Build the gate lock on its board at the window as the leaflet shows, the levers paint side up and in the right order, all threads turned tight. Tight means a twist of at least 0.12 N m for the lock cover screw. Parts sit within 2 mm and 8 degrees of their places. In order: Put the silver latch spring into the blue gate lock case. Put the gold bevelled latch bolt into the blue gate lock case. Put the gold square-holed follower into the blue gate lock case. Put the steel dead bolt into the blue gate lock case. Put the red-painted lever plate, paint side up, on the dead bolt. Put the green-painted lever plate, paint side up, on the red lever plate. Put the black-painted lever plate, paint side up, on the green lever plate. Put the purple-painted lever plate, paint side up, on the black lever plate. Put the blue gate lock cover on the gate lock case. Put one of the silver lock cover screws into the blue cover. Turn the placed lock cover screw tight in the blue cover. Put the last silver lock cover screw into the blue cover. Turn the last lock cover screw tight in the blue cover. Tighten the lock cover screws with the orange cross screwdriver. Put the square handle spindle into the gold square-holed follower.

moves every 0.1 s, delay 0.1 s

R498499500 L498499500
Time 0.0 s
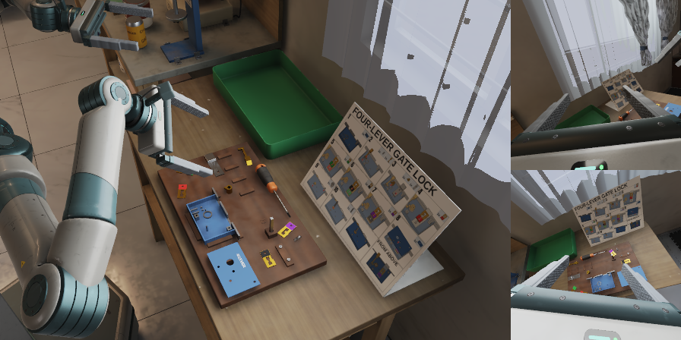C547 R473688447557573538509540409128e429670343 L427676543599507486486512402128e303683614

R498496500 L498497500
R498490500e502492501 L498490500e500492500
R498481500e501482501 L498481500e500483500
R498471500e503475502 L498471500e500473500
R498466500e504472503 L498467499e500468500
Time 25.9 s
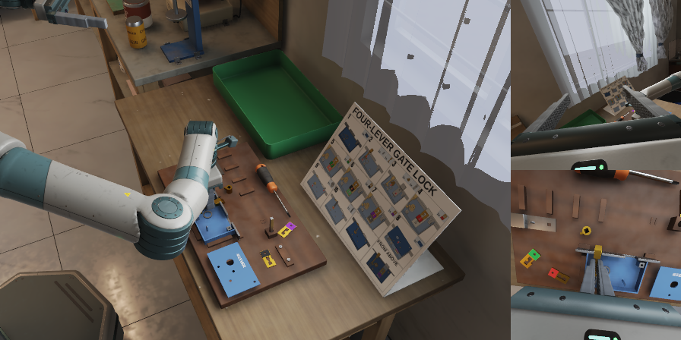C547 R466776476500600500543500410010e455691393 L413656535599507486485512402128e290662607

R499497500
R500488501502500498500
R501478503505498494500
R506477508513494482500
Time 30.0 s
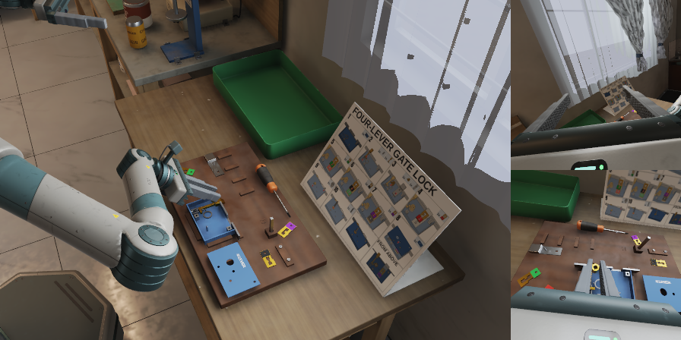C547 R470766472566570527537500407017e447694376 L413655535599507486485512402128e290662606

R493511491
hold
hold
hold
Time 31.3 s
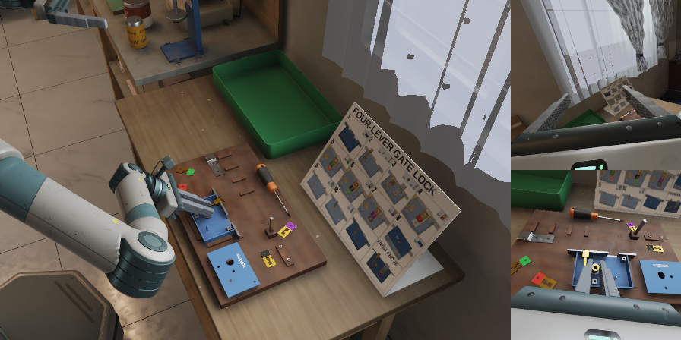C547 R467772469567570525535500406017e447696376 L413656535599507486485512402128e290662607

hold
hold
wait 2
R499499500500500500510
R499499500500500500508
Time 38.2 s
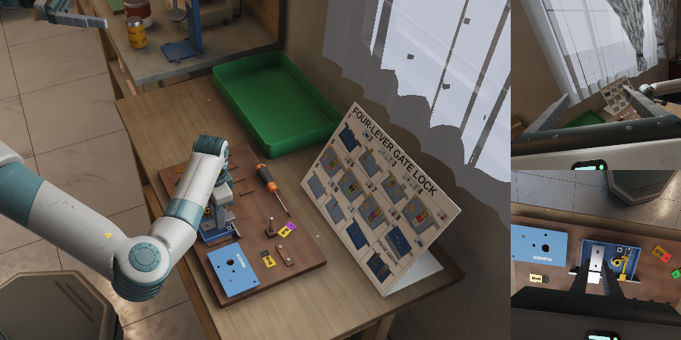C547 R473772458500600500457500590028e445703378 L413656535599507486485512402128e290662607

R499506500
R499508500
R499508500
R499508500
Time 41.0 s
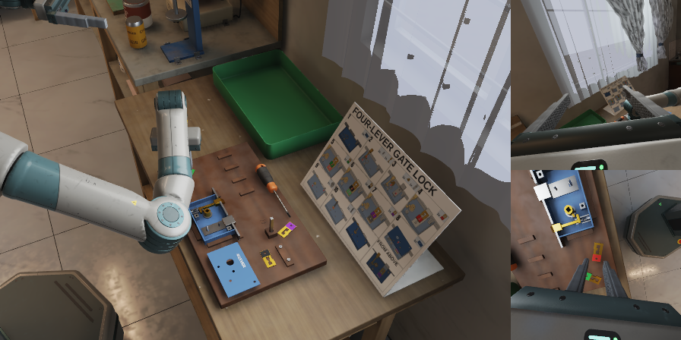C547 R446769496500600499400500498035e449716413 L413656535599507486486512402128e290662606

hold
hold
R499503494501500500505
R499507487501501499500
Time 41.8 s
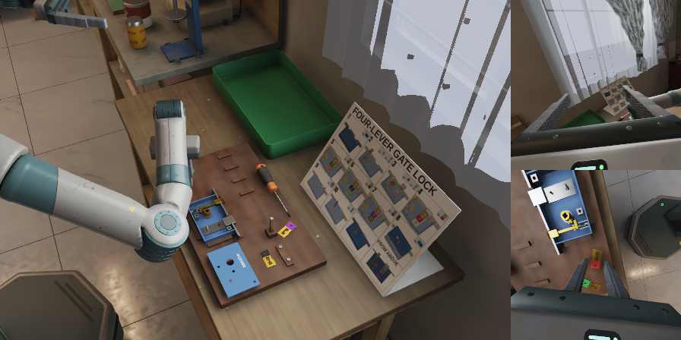C547 R446775491500600500400500499040e448717407 L413655535599507486485512402128e290662606

R499512497
R499507499
hold
hold
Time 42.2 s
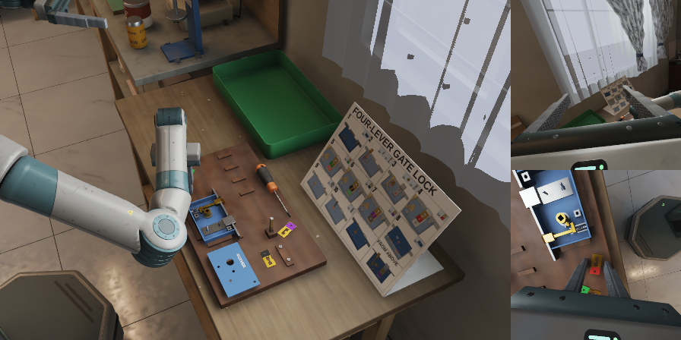C547 R446778490500600500400500499040e447718406 L413655535599507486485512402128e290662607

hold
hold
R499500500500500500461
hold
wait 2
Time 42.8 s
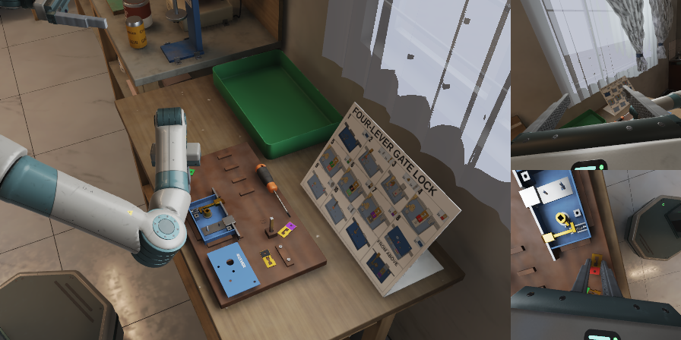C547 R446778491500600500400500499024e447718406 L413656535599507486485512402128e290662607

R500494497
R503484494
R509475486500492500500
R515472477500477500500
R519477471500461500500
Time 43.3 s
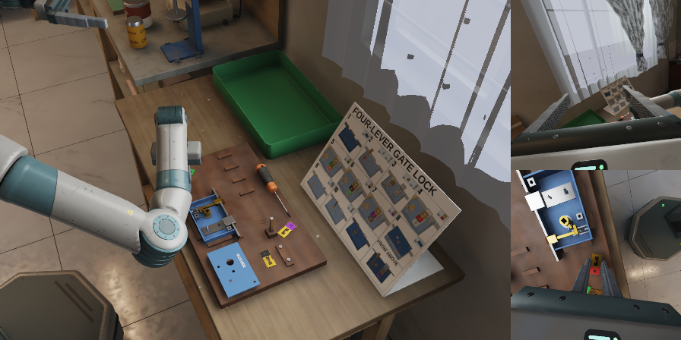C547 R447773488500600500400500496024e449714402 L413656535599507486485512402128e290662607

R521483469500450499500
R521489471500444499500
R520493472500442499500
R519495474500442500500
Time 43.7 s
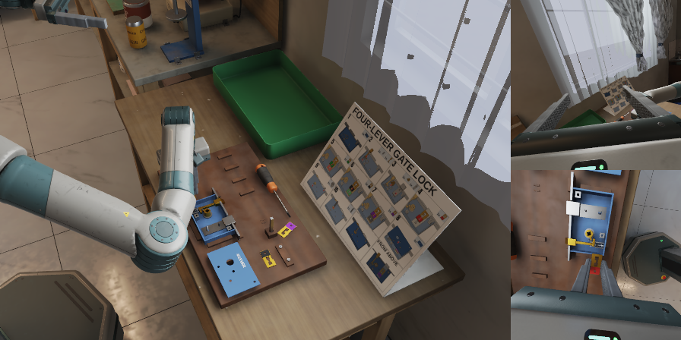C547 R454768479500600500417501444024e450704392 L413655535599507486485512402128e290662606

R518496474500442500500
R518497474500441499500
R518497474501441499500
R519498472501441499500
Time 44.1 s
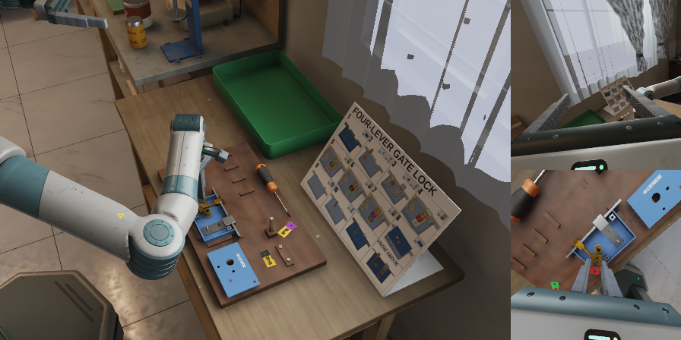C547 R461767470500600500468500405024e450697385 L413656535599507486485512402128e290662607

R521500470500442499500
R521504470500450499500
R519509473500462499500
R514510479500476500500
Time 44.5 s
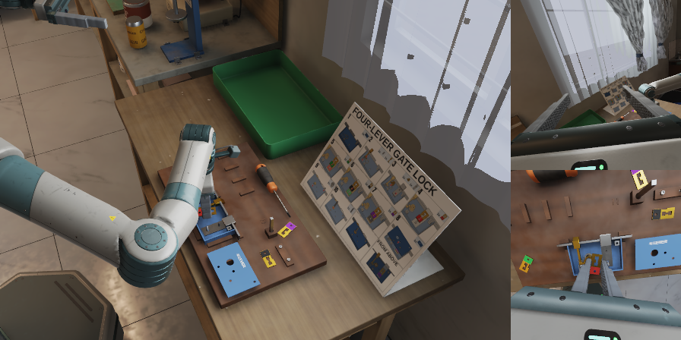C547 R467768461500600500528500404024e449691377 L413655535599507486485512402128e290662607

R508508488
R503504494
hold
hold
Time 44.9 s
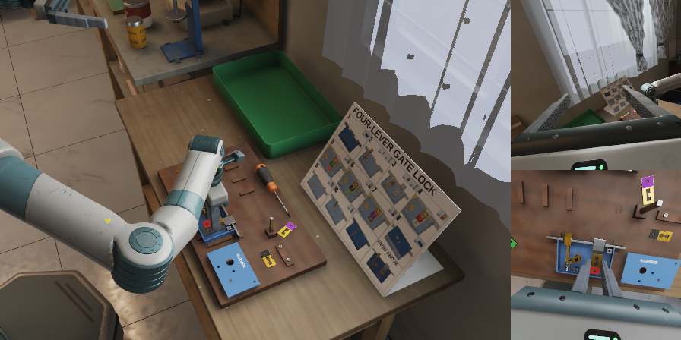C547 R471771457499600501543501410024e448690375 L413656535599507486485512402128e290662607

hold
R498500500
R498502500
R498503500
R499504500
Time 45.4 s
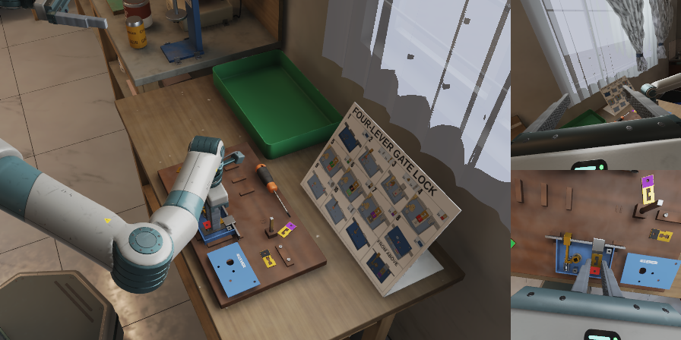C547 R470772456500600500543501410024e448691375 L413656535599507486485512402128e290662607

R499505500
R499507500
R499508500
R499508500
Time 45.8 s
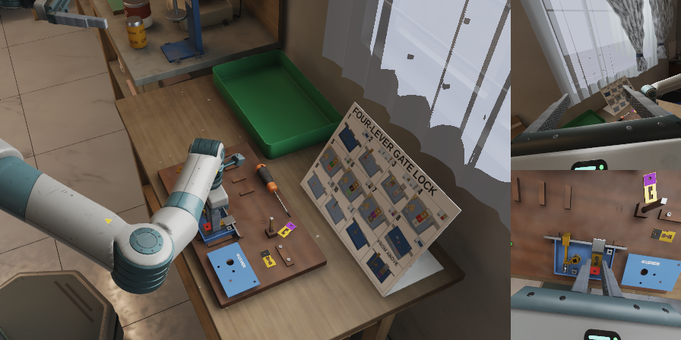C547 R471773456500600500543501410024e448691376 L413656535599507486485512402128e290662607

R499506500
R499504500
hold
hold
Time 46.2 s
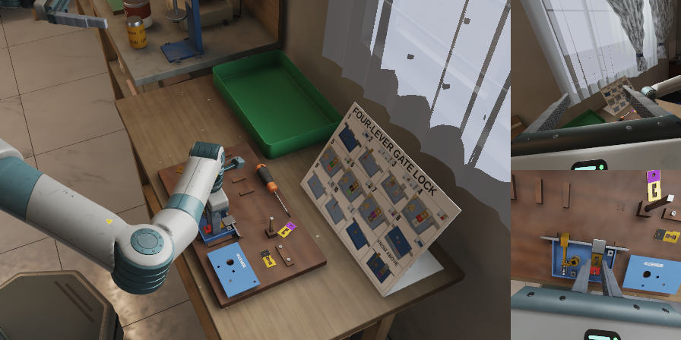C547 R471776457500600500543501410024e448692376 L413656535599507486485512402128e290662607

hold
hold
R499499500500499500510
R499499500500499500507
hold
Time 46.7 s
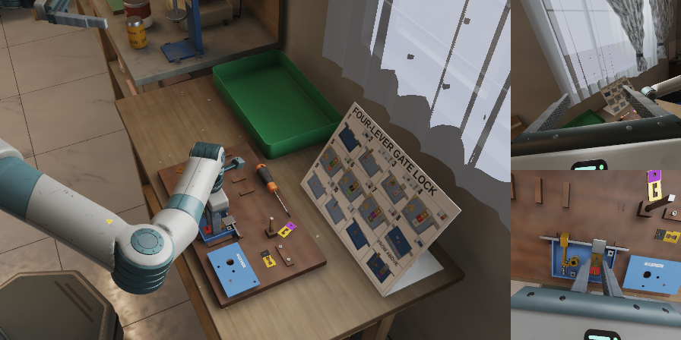C547 R471776457499600500543501410034e448692376 L413656535599507486485512402128e290662607

hold
R498496500
R497486502
R495473506500501499500
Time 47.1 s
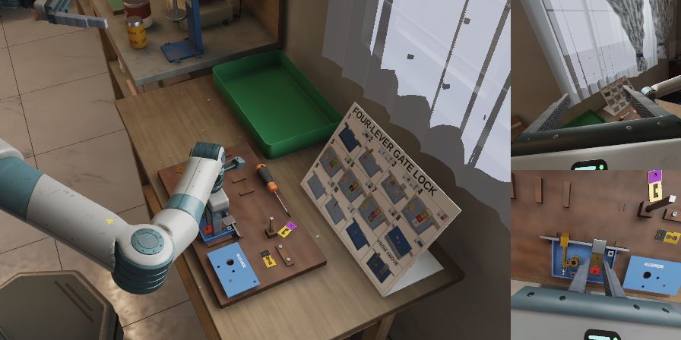C547 R470776457499600500544501410031e448692376 L413656535599507486485512402128e290662607

R488463520500502499500
R479460535500505500500
R471469550500512500500
R467481559500518500500
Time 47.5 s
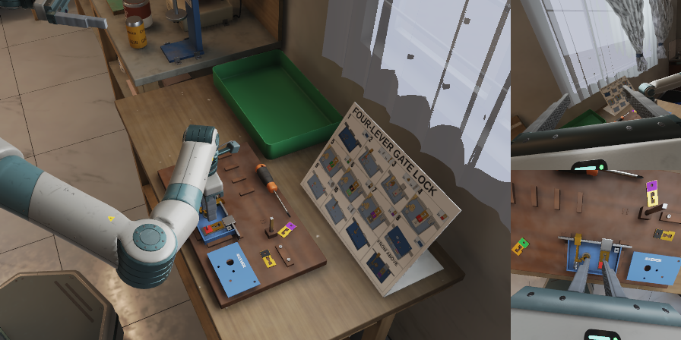C547 R467765463500600501541501409031e449692379 L413655535599507486486512402128e289662607

R465494563500525500500
R464502564500529500500
R464508564499531500500e504532567
R464510563500531500500
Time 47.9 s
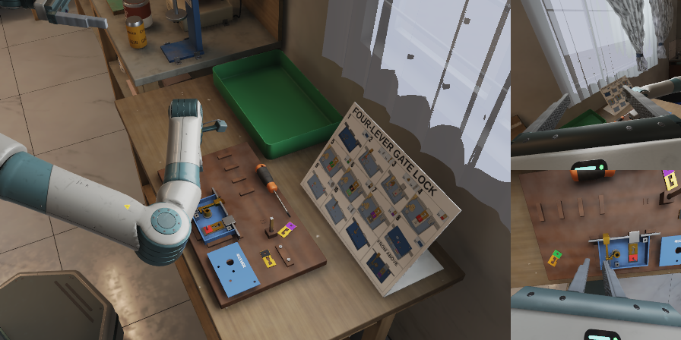C547 R455764486500600500510500400031e453704401 L413656535599507486486512402128e290662607

R464511563500530500500
R465510561500527500500
R470509553500521500500
R476507542500515500500
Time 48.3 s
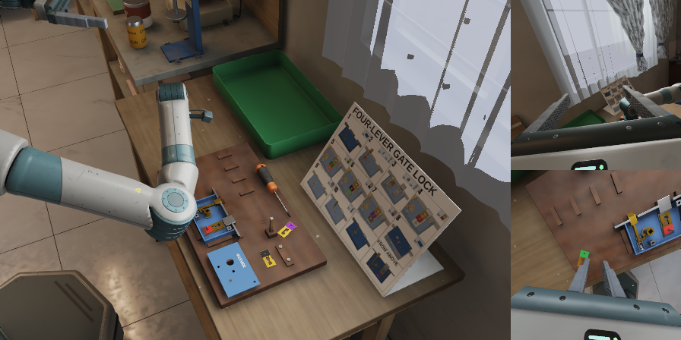C547 R445767504500600500481500402031e452710417 L413656535599507486486512402128e290662606

R485504525
R492501512
hold
hold
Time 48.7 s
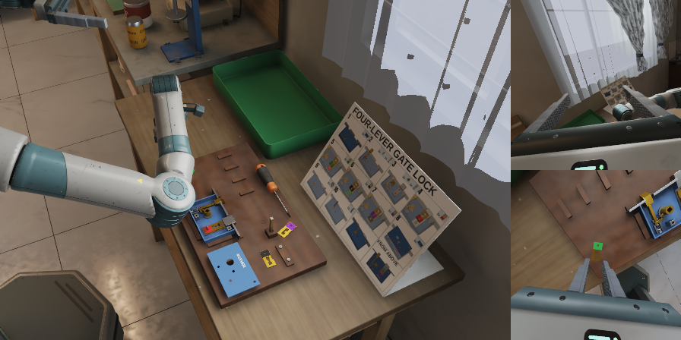C547 R440769512500600500472500404031e450715429 L413655535599507486485512402128e290662606

hold
hold
R505503498500500500509
R510508496
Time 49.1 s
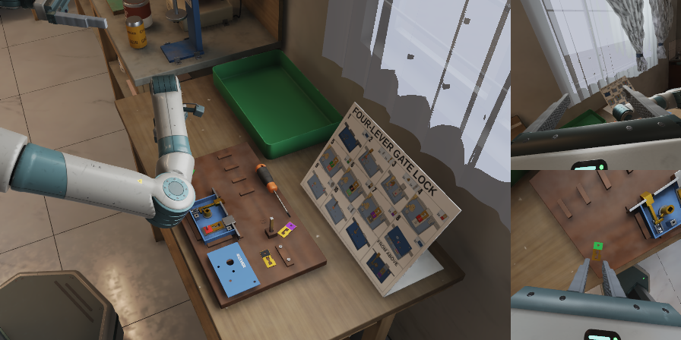C547 R441769512500600500472500404040e450715429 L413656535599507486485512402128e290662606

R514515495
R513519495
R509519496
R505517498
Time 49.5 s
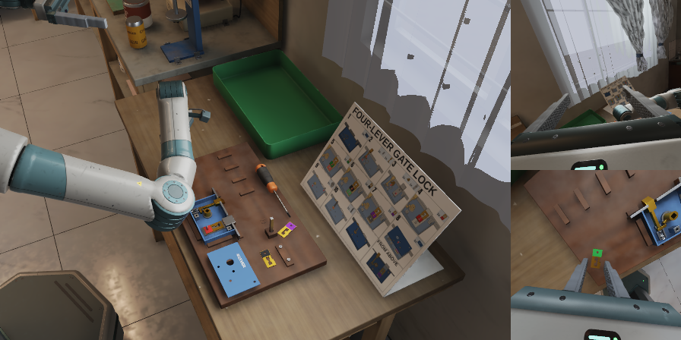C547 R445774511500600500472500404040e449715427 L413656535599507486485512402128e290662607

R502511499
R500506500
R499502500
hold
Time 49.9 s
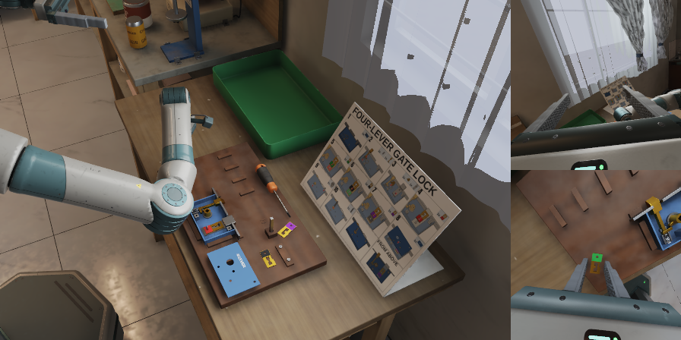C547 R446778511500600500472500404040e449717426 L413656535599507486485512402128e290662607

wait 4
R499500499
hold
hold
R499500499500500500461
hold
hold
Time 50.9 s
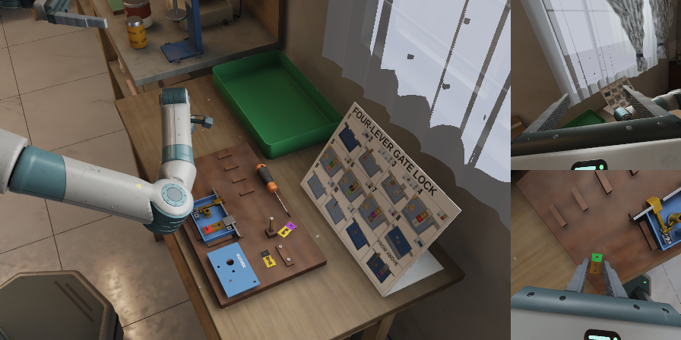C547 R446778511500600500472500404024e449717426 L413655535599507486485512402128e290662606

hold
R501497495501502500500
R505493487501506500500
R510488476500517500500
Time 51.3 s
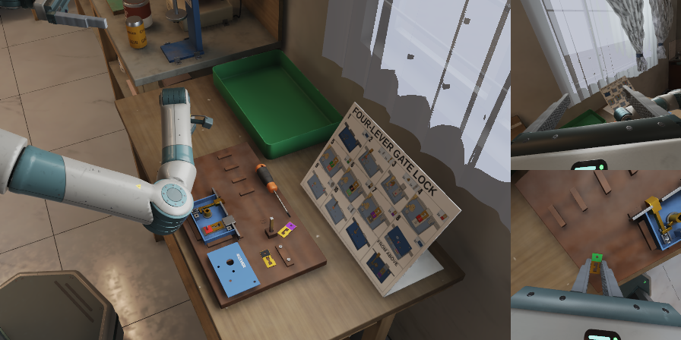C547 R446778510500600500470500405024e449717425 L413656535599507486485512402128e290662606

R515485466500532500500
R518486459500545500500
R518488458500553500500
R517491459499556501500
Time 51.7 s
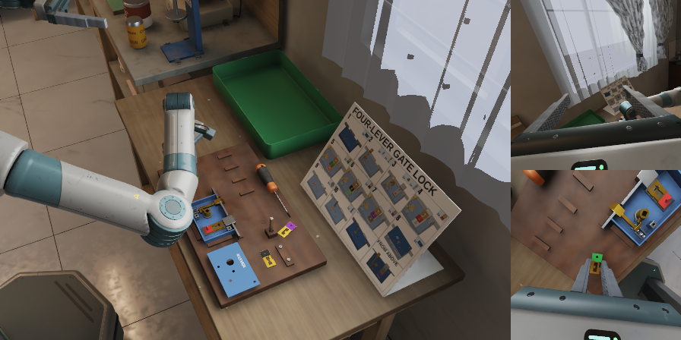C547 R452773498500600501434501425024e449715413 L413655535599507486485512402128e290662607

R516492462499558501500
R516492463499558501500
R516493464499559500500
R515493464500559500500
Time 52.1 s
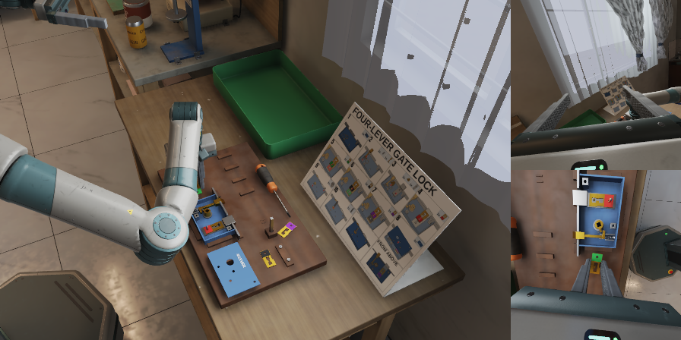C547 R457771486500600500402500481024e448714402 L413656535599507486485512402128e290662607

R515494465500559500500
R515494464500559500500
R516494463500558501500
R517494460499557501500
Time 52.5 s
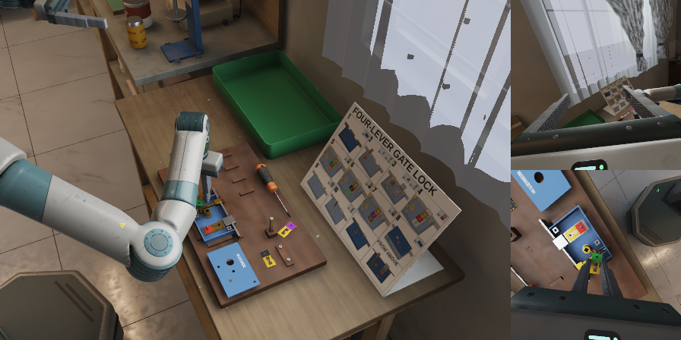C547 R462770476500600501407500538024e447713394 L413655535599507486485512402128e290662607

R519495456499556501500
R518499457499548500500
R517504461500536500500
R512507471500522499500
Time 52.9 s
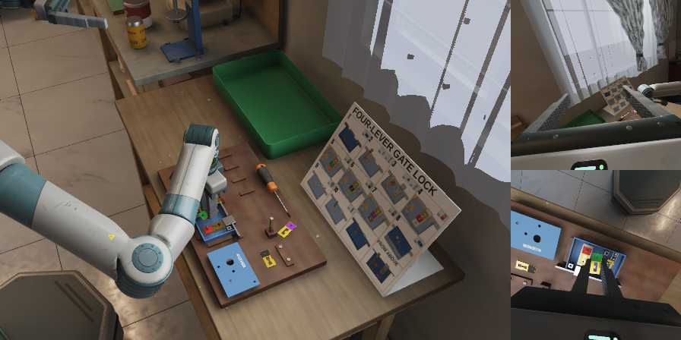C547 R469769461500600500448500586024e444707379 L413655535599507486485512402128e290662607

R507506483
R502504493
hold
hold
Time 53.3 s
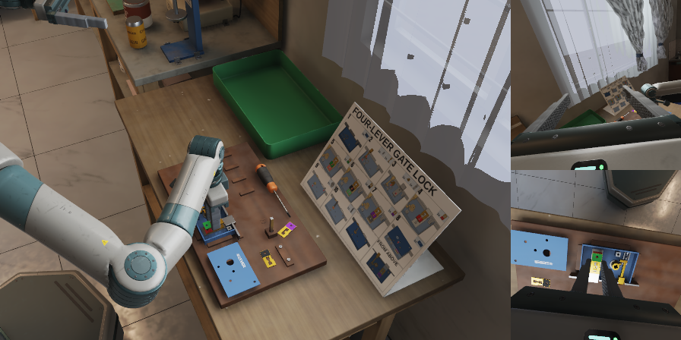C547 R471771456500600500457500590024e443706376 L413656535599507486485512402128e289662607

R499499500500500500500
hold
hold
hold
hold
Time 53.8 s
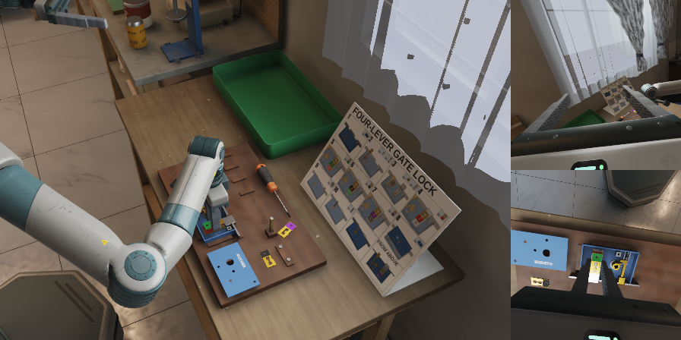C547 R471771456500600500457500590024e443706376 L413656535599507486485512402128e290662607

R498498500
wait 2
R498499501
R498501501
R498502501
R499504501
R499505500
